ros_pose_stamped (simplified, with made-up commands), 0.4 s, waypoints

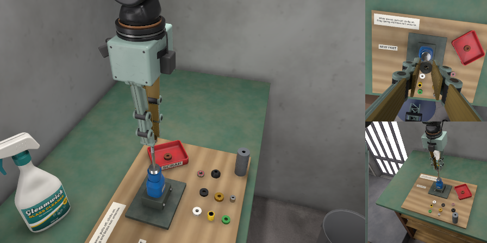R 797 -18 282, 0 0 -100, 0 -100 0, 24. Camera 555 454 727, 25 -74 -62, -95 -32 0
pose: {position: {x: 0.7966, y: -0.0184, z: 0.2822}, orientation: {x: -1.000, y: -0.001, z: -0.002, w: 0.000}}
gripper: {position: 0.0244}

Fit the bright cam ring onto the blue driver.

pose: {position: {x: 0.7965, y: -0.0185, z: 0.2504}, orientation: {x: -1.000, y: -0.001, z: -0.001, w: 0.000}}
gripper: {position: 0.0189}
